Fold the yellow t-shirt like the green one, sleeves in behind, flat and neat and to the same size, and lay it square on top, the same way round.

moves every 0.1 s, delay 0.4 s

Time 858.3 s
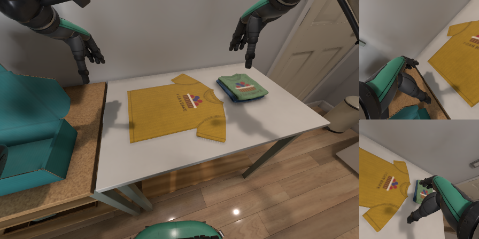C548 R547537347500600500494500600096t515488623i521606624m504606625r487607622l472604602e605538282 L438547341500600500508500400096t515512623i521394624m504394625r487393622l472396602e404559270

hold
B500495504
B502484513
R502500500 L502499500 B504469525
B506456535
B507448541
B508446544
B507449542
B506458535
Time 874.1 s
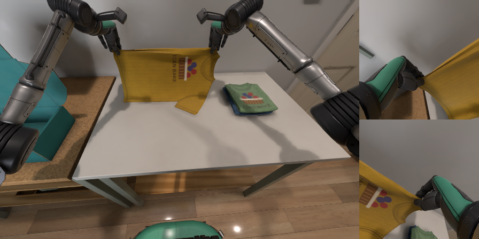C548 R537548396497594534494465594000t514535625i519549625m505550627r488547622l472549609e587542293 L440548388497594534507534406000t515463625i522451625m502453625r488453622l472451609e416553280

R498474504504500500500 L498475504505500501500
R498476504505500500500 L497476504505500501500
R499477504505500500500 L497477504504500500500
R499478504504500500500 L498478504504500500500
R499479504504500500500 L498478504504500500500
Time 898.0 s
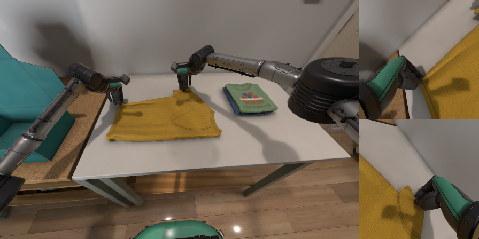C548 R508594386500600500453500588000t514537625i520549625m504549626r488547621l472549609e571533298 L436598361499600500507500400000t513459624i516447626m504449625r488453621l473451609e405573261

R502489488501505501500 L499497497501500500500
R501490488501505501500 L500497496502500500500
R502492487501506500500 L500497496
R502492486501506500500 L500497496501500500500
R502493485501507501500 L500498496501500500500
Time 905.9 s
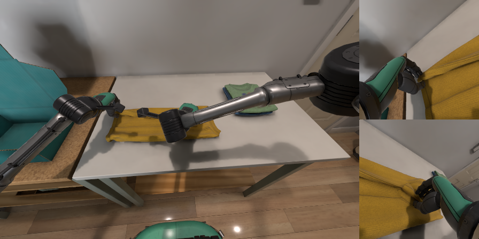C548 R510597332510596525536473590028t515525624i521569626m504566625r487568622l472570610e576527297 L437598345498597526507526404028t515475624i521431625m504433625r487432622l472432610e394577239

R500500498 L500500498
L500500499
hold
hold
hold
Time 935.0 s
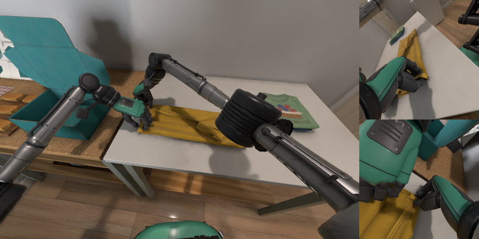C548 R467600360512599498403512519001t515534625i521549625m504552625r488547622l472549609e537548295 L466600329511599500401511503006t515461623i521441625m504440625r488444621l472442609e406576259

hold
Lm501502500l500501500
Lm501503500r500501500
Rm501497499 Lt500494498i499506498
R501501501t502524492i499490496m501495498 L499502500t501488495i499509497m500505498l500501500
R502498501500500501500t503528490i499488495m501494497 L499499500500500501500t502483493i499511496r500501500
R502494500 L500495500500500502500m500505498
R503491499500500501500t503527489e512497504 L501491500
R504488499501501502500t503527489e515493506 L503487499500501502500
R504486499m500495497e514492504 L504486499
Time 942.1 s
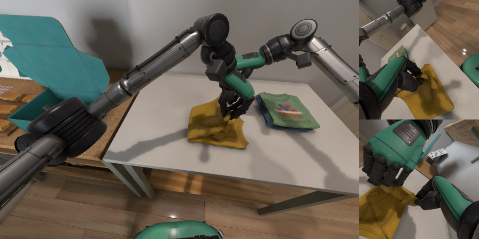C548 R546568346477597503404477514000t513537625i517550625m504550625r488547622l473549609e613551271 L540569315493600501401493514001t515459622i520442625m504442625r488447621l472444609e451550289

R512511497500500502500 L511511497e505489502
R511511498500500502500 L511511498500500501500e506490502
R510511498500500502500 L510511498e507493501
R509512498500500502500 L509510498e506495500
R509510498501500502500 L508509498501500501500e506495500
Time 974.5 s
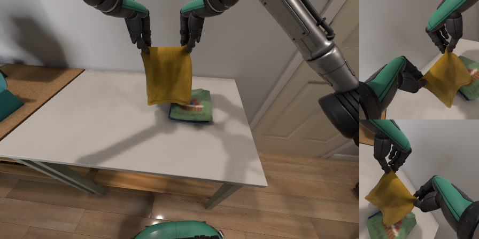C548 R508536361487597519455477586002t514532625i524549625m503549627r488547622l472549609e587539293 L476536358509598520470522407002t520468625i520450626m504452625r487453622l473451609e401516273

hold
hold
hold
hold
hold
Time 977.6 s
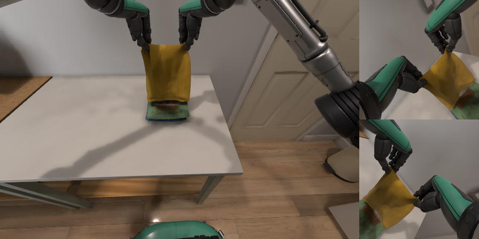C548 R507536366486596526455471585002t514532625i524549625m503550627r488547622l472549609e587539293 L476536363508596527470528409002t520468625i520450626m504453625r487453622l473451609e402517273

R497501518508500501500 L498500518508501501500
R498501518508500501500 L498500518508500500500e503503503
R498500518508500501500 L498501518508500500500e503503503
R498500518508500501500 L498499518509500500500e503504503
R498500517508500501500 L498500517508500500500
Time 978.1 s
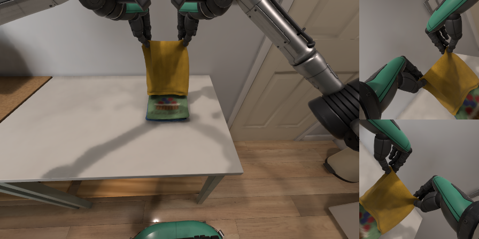C548 R506536376486591539456459580002t514532625i524549625m503550627r488547622l472549609e584541294 L474536374508591541469541414002t520468624i520449626m504453625r487453622l473451609e403520275

R499501516508500500500 L498500516508500501500
R499501515507500500500 L499501515507500501500
R499501514507500501500 L499501514506500500500
R499500512506501501500 L499500512506500500500
R499500510505501501500 L499500510506500500500
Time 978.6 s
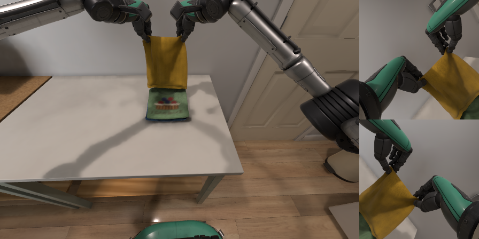C548 R504536386484584551456448573002t514532625i524549625m503550627r488547622l472549609e582543294 L473536384507584553469553421001t520467624i520449626m504452625r487453622l473451609e405522277

R500500509504500501500 L499500509505500500500
R500500507504500500500 L500500507503500500500
R500500504 L500500504502500500500
hold
hold
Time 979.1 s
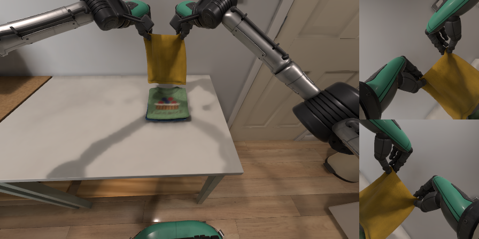C548 R504536394484578560457440568002t514532625i524549625m503550627r488547622l472549609e579545295 L472536391507578562468560427001t520467624i520449626m504452625r487453622l473451609e407525279

hold
hold
hold
hold
hold
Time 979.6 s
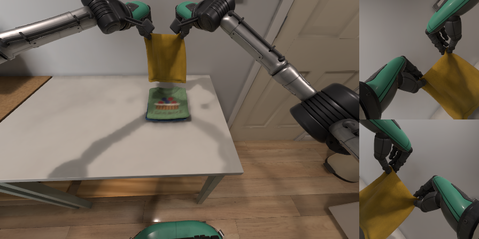C548 R504536395484577562457438566002t514532625i524549625m503550627r488547622l472549609e579545295 L472536393507577564468562428001t520467624i520449626m504452625r487453622l473451609e408526279

hold
hold
hold
hold
hold
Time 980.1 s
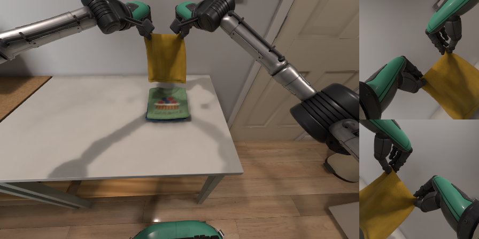C548 R504536395484577562457438566002t514532625i524549625m503550627r488547622l472549609e579545295 L472536393507577564468562428001t520467624i520449626m504452625r487453622l473451609e408526279

hold
hold
hold
hold
R500501501 L500501501
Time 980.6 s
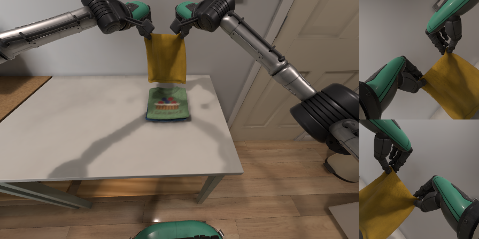C548 R504536395484577562457438566002t514532625i524549625m503550627r488547622l472549609e579545295 L472536393507577564468562428001t520467624i520449626m504452625r487453622l473451609e408526279

R500503503 L500503503
R501505503 L500505504
R501506503 L500505503
R501506503500499501500e502500499 L501505502
R500506502 L501505502
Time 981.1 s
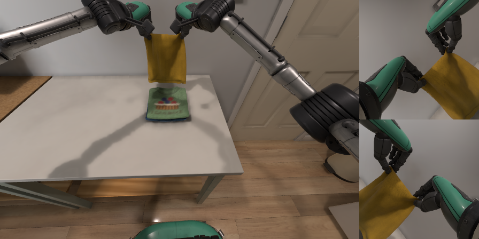C548 R504537396484577562457438566002t514532625i524549625m503550627r488547622l472549609e579546295 L472537394507577564468562428001t520467624i520449626m504452625r487453622l473451609e408526280

R501505501 L500506501
R500507500 L500508500
R500508499 L499508499
R500509498 L500508498
R500508496 L500508497
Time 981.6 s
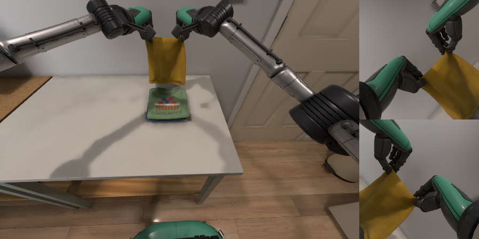C548 R504541398483577562457438566002t514532625i524549625m503550627r488547622l472549609e579546295 L472541395507577564468562428001t520467624i520449626m504452625r487453622l473451609e409528280

R500507495 L500508495
R501505494 L500505494e496500497
R501504493 L500503492
R501502490 L500501490
R501502488 L500502489
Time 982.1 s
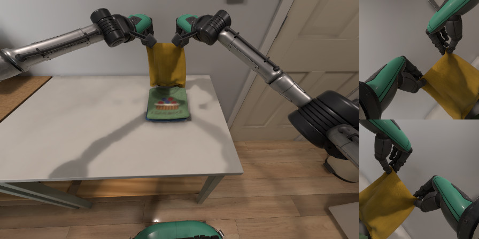C548 R504545396483577562457438566002t514532625i524549625m503550627r488547622l472549609e580549294 L472545394507577564468562428001t520467624i520449626m504452625r487453622l473451609e408531280

R501501488 L501501488
R501501487 L501501487
R501501487 L501502487
R500502487 L500502487
R501502488 L500502487
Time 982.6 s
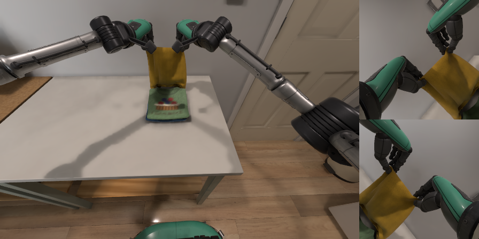C548 R504547391483577562457438566002t514532625i524549625m503550627r488547622l472549609e583552292 L473547389507577564468562429001t520467624i520449626m504452625r487453622l473451609e405532278

R501502488 L501502487
R501503488 L501503488
R501503487 L501503488
R501503487 L500503488
R500504488 L500503488
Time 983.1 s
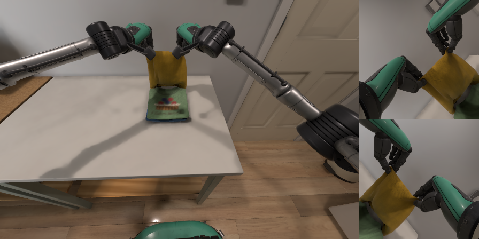C548 R505548385483577562457438566002t514532625i524549625m503550627r488547622l472549609e586554290 L473548383507577564468562429001t520467624i520449626m504452625r487453622l473451609e402533275

R501504488e507502496 L501504488e495499495
R501504489e508501496 L501504488
R501504489 L501504488
R501504489 L501505489
R501504489 L500504490
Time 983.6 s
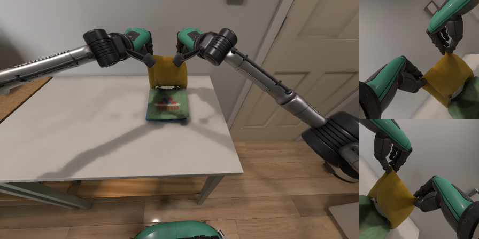C548 R505550378483577562457438566002t514532625i524549625m503550627r488547622l472549609e590557287 L473550376507577564468562428001t520467624i520449626m504452625r487453622l473451609e398535272

R500505489 L500505490
R501505490 L501505489
R501505491 L501505490
R501505491 L501505491
R501506491 L500506491
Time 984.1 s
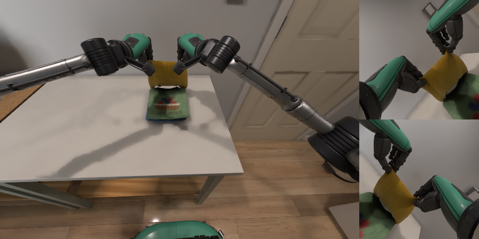C548 R505553372483577562457438566002t514532625i524549625m503550627r488547622l472549609e593558284 L474553370507577564468562429001t520467624i520449626m504452625r487453622l473451609e395536269

R501506491 L500506491
R500505491 L500505491
R500505492 L500505492
R501506493 L501505493
R501505493 L501506493
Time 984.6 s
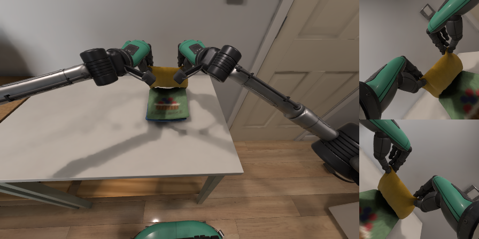C548 R506556368483577562457438566002t514532625i524549625m503550627r488547622l472549609e595561282 L474556365507577564468562429001t520467624i520449626m504452625r487453622l473451609e393538267

R501505493 L500506493
R500505493 L500505493
R500505494 L500504494
R501505495 L500504495
R501504495 L501504495e499499499
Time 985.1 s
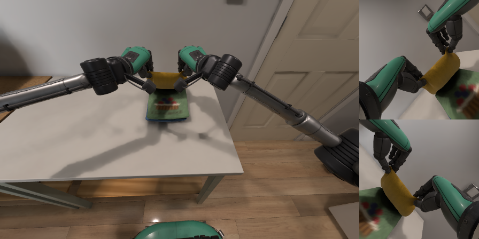C548 R506559364483577562457438566002t514532625i524549625m503550627r488547622l472549609e597563280 L474559361507577564468562429001t520467624i520449626m504452625r487453622l473451609e392540265

R501504495 L501504495e499498499
R501503496 L500503496
L500502498
L500501499
hold
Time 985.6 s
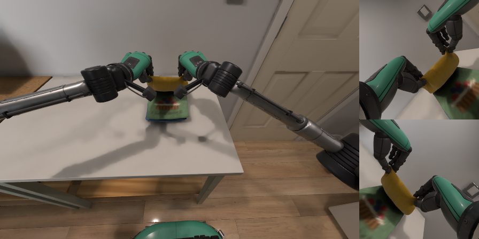C548 R506562361483577562457438566002t514532625i524549625m503550627r488547622l472549609e598564278 L475561359506577564468562428001t520467624i520449626m504452625r487453622l473451609e392540264

R500500499
hold
hold
hold
hold
R500501499 L500500498
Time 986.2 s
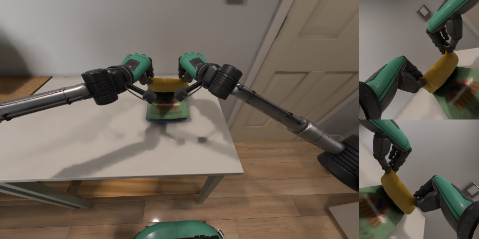C548 R507562360483577562457438566002t514532625i524549625m503550627r488547622l472549609e599564278 L475562358507577564468562428001t520467624i520449626m504452625r487453622l473451609e391540264

R500502498 L500502497
R500503496 L500503497
R500503496 L500504496
R501504496501501500500 L500504496
R501504496 L500504496
R500505495 L500505495
R500506494 L500506494
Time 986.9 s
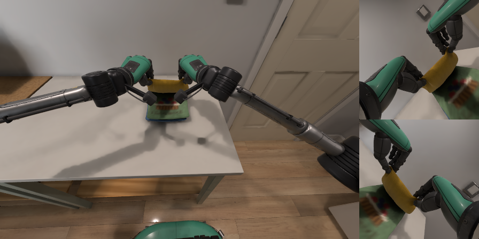C548 R506564359483577562457438566002t514532625i524549625m503550627r488547622l472549609e599565277 L475564357507577564468562428001t520467624i520449626m504452625r487453622l473451609e391541263

R500506494 L500506494
R501506494e504499498 L500506494
R501507494e504499497 L501506494
R500507494 L501507494
R500507493 L501507493
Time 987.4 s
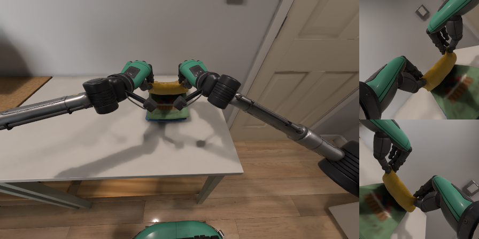C548 R507567357484576562458437566002t514532625i524549625m503550627r488547622l472549609e600567275 L475567354506577564468562429001t520467624i520449626m504452625r487453622l473451609e390543262

R500508492 L500508492
R501508493 L500507493
R501508493 L500508493
R500508493 L501508493
R500508493 L500508493
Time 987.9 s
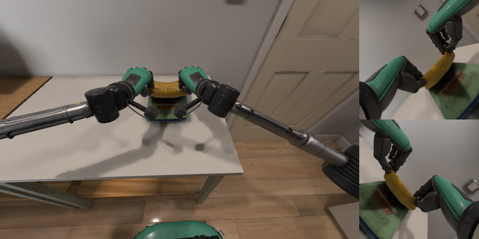C548 R507571353483576562458437565002t514532625i524549625m503550627r488547622l472549609e601568273 L475571351506577564468562429001t520467624i520449626m504452625r487453622l473451609e389545261

R501508493 L500508493
R501508493 L500508493
R500508493 L501508493
R500508493 L501508493
R501508493 L500507493
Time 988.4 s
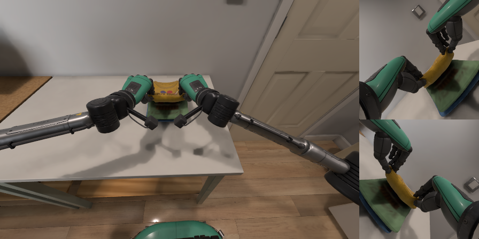C548 R507575350484576562458437565002t514532625i524549625m503550627r488547622l472549609e602570270 L475575347506577564468562428001t520467624i520449626m504452625r487453622l473451609e389547259

R501507493 L500507493e499500498
R501507494 L500507494
R501507495 L500507495
R500506495 L500507495
R500506495 L501506495
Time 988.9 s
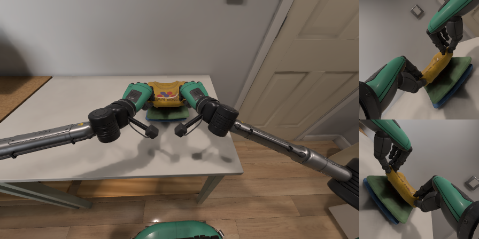C548 R507579346484576562458437565002t514532625i524549625m503550627r488547622l472549609e603572267 L476579344506577564468562428001t520467624i520449626m504452625r487453622l473451609e388549257

R501506495 L501505495
R501505496 L500505495
R500505496 L500505496
R500505496 L500505497
R501504497 L500504497
